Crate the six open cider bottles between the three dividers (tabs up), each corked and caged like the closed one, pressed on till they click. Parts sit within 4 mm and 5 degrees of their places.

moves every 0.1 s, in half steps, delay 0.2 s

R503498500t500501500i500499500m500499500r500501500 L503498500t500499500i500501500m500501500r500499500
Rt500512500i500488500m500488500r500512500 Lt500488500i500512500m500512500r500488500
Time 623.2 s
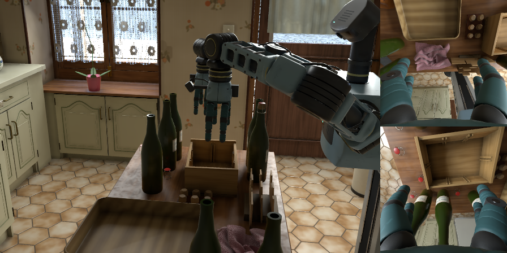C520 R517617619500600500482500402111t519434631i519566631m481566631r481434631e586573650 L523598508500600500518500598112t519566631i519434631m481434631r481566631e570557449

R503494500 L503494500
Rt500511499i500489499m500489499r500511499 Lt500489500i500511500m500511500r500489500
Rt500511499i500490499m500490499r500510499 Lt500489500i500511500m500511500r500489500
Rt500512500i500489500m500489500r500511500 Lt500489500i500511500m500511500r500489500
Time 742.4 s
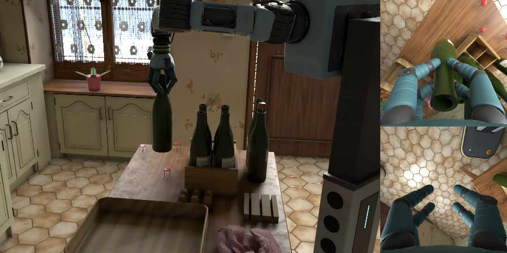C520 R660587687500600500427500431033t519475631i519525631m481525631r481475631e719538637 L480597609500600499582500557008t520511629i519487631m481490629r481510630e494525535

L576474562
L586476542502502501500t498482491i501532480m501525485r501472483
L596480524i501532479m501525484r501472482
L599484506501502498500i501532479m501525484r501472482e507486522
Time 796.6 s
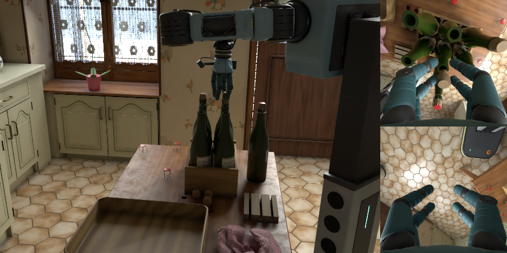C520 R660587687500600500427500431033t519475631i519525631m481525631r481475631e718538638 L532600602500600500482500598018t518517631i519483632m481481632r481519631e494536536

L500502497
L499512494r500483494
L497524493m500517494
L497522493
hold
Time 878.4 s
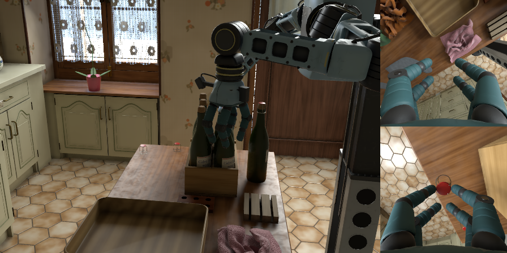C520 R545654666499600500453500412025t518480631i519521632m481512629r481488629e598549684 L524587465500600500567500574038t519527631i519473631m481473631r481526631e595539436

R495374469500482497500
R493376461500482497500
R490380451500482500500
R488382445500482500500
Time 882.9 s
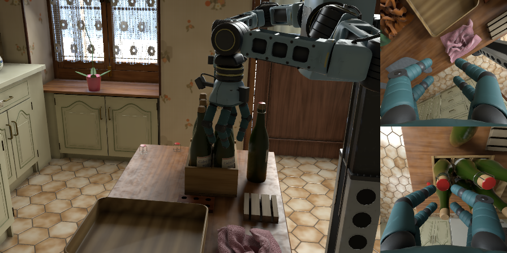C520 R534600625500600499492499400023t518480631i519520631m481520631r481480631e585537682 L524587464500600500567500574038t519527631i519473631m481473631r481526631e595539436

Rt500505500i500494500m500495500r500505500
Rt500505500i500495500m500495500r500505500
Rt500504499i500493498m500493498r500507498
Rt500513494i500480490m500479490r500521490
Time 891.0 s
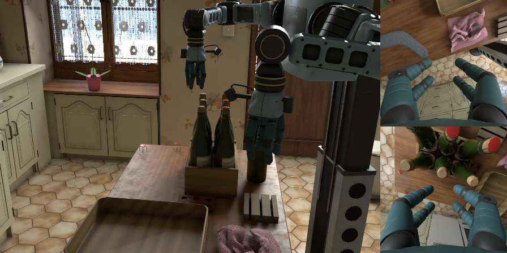C520 R507590601500600500520500402032t518476631i519525631m481525631r481475631e543534671 L543587444500600500543500590038t519527631i519473631m481473631r481526631e618539436

hold
hold
hold
hold
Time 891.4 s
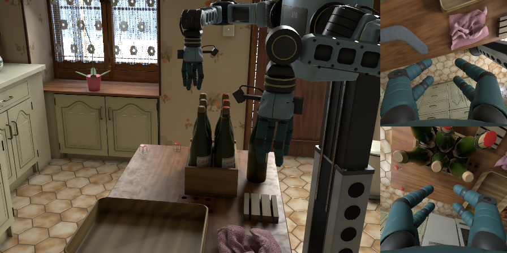C520 R506590598500600500522500403032t518476631i519525631m481525631r481475631e537534668 L546587442500600500541500591038t519527631i519473631m481473631r481526631e622539437

hold
hold
hold
R500498517r500501500
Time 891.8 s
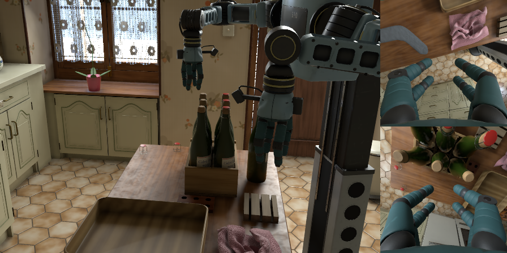C520 R506590598500600500522500403032t518476631i519525631m481525631r481475631e537534668 L546587442500600500541500591038t519527631i519473631m481473631r481526631e622539436

R496500534
R488516558
R481536578
R477554597
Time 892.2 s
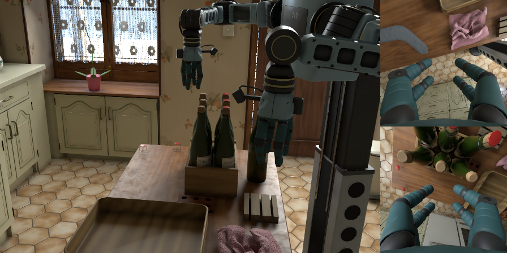C520 R505590601500600500522500403032t518476631i519525631m481525631r481476631e538534670 L546587442500600500541500591038t519527631i519473631m481473631r481526631e622539436

R475564607
R476568613
R473568613
R474570612
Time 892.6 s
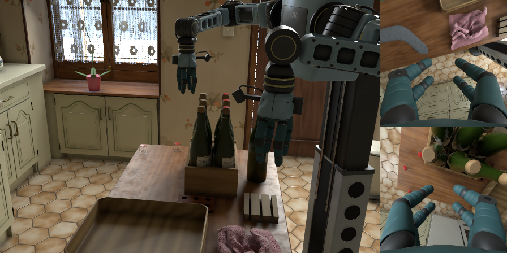C520 R500600618500600499522499403032t518476631i519525631m481525631r481476631e548535676 L546587442500600500541500591038t519527631i519473631m481473631r481526631e622539436

R474572612502502501500
R475574610
R476578606
R478586600
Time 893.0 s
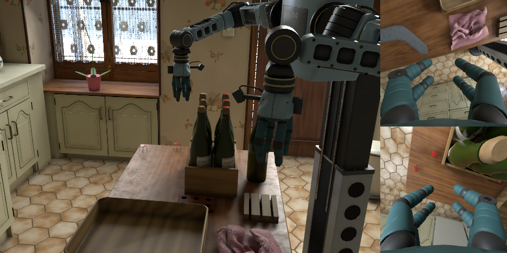C520 R495613638501600499522499402032t518476631i519525631m481525631r481476631e555536680 L546587442500600500541500591038t519527631i519473631m481473631r481526631e622539436

R478594593
R480602584e472522485
R481608575
R484612564
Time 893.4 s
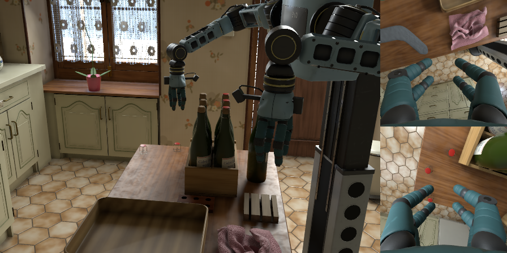C520 R491629656501600499522499402032t518476631i519525631m481525631r481476631e556539680 L546587442500600500541500591038t519527631i519473631m481473631r481526631e622539436

R487618552
R492620539
R494616525
R498598513500502503500
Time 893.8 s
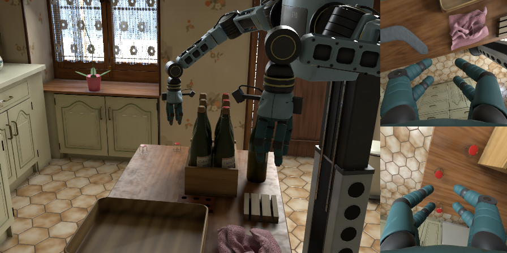C520 R488649668501600499522499402032t518476631i519525631m481525631r481476631e549546675 L546587442500600500541500591038t519527631i519473631m481473631r481526631e622539436

R499574504
R500544500
hold
R501504498502500501500
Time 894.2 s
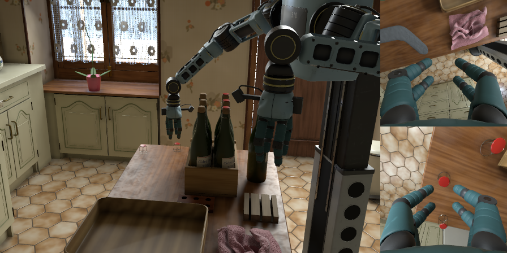C520 R487666671500600499521499402032t518476631i519525631m481525631r481476631e543557667 L546587442500600500541500591038t519527631i519473631m481473631r481526631e622539436

hold
hold
R500502497500494500500
R501504496500486500500
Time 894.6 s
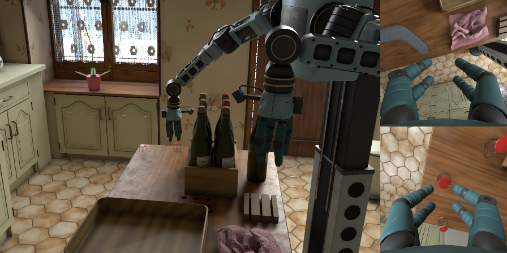C520 R487667671500600500521500402032t518476631i519525631m481525631r481476631e542559665 L546587442500600500541500591038t519527631i519473631m481473631r481526631e622539436

R502508494500476500500
R502512494500470500500
R502514494500470500500
R502516494500474500500
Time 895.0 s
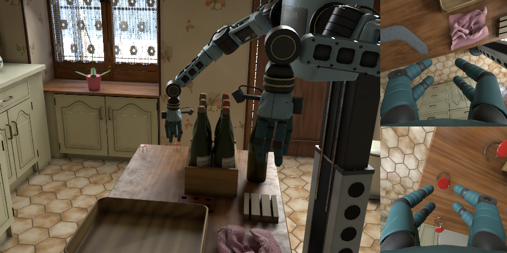C520 R487668670500600500531500405032t518476631i519525631m481525631r481476631e542560665 L546587442500600500541500591038t519527631i519473631m481473631r481526631e622539436

R501520496500482500500
R502524497500488500500
R503524500
R503520500
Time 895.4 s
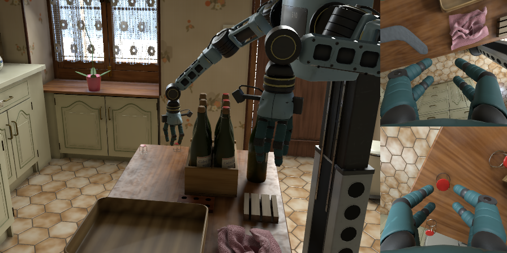C520 R487672669500600500544500410032t518476631i519525631m481525631r481476631e541563662 L546587442500600500541500591038t519527631i519473631m481473631r481526631e622539436

R503512500
hold
hold
Rt500506500i500495500m500495500r500505500
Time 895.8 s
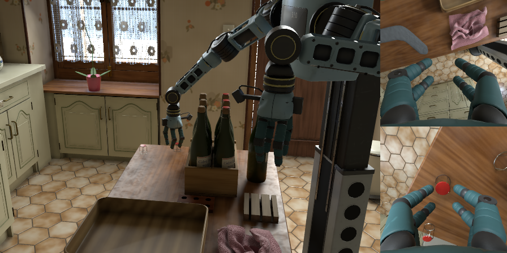C520 R487675669500600500546500411032t518476631i519525631m481525631r481476631e541566659 L546587442500600500541500591038t519527631i519473631m481473631r481526631e622539436

hold
Rt500506500i500495500m500495500r500505500
Rt500500499i500500499m500495500r500505500
Rt500503499i500495499m500497499r500503499
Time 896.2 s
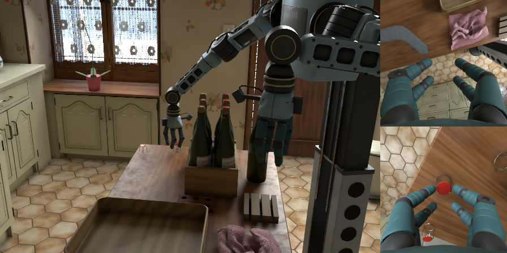C520 R487675669500600500546500411026t518479632i519522632m481521631r481480631e541566659 L546587442500600500541500591038t519527631i519473631m481473631r481526631e622539436

Rt500506498i500491497m500494498r500505498
hold
hold
Ri500492498
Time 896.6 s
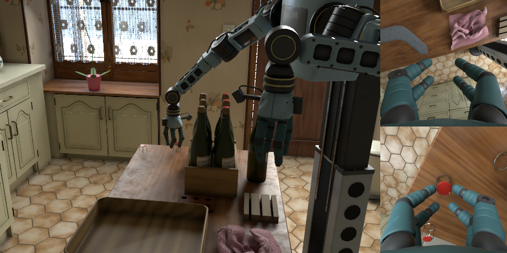C520 R487675669500600500546500411025t518480631i519522631m481516630r481485630e541566659 L546587442500600500541500591038t519527631i519473631m481473631r481526631e622539436

Rr500501500
hold
R500498500
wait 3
R503474500
R503446500500502500500
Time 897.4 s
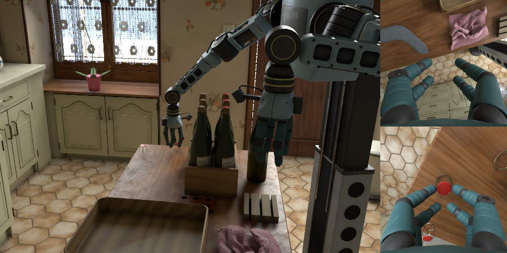C520 R487675669500600500546500411025t518480631i519522631m481513629r481487629e541566658 L546587442500600500541500591038t519527631i519473631m481473631r481526631e622539436

R504410498500506500500e518422564
R506388495500508500500
R508372489500508500500
R509368484498508499500
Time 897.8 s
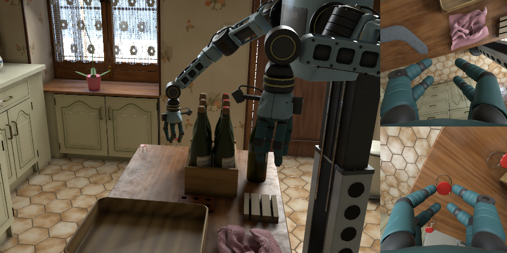C520 R487667668500600500545500410025t518480631i519522631m481513629r481487629e542559665 L546587442500600500541500591038t519527631i519473631m481473631r481526631e622539436

R511366478498508499500
R513366472498510499500
R514368463498510499500
R517372456498510499500
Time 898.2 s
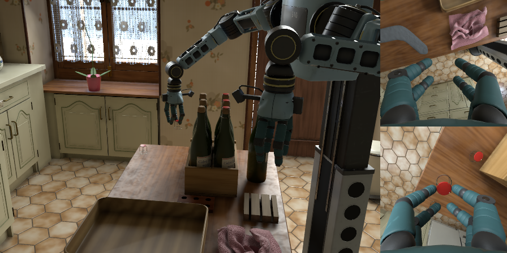C520 R488644666500600500540500408025t518480631i519522631m481513629r481487629e550545676 L546587442500600500541500591038t519527631i519473631m481473631r481526631e622539436

R521376446498508499500
R525380437498508499500
R528386429500508497500
R530392423500508497500
